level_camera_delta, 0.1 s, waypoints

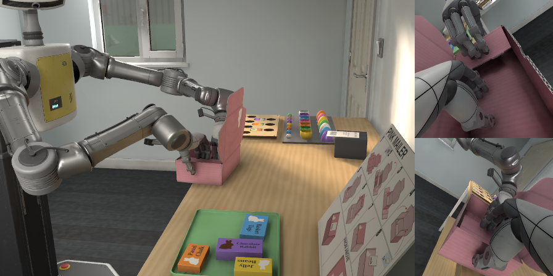R -50 445 1266, 16 92 35, 37 -39 84, 58, tips 13 16 134, 25 88 135, 6 91 136, -11 86 132. L 25 488 1365, 0 100 0, 10 0 100, 44, tips 13 -18 134, 25 -81 136, 6 -75 135, -11 -74 131. Base. Camera 1347, -1 28 96, 100 3 0

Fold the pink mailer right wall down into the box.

R505506502481500509497t501503500i501502500m500499499r500495500 L500515502500500500476t502487499i500513500m500511500r500511500 B500500500
